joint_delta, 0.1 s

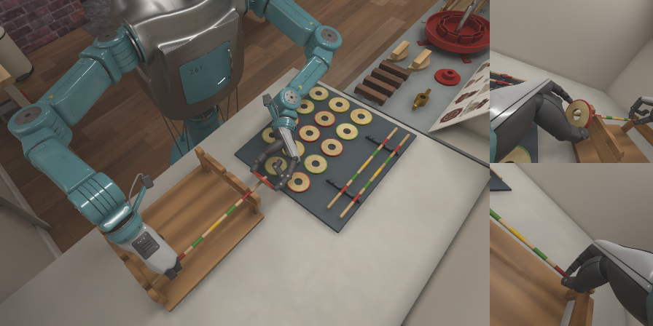R joints 111 61 -88 74 87 -61 7, 660 -426 103, 0 0 -100, 99 12 0, 0, tips 16 37 124, 16 56 125, 6 44 67. L joints 84 17 -82 92 11 -33 142, 625 -132 100, 12 -95 -30, -99 -12 0, 41, tips 15 -8 125, 15 -84 126, 6 -45 66. Torso joints 168. Base. Camera 921 -379 742, -47 30 -83, 62 78 -7

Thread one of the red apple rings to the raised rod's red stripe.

R505500502500502495499500t501505498i501495498m500500500 L505485504490494499510485t500495500i501505500m500500500 T499 B500500500
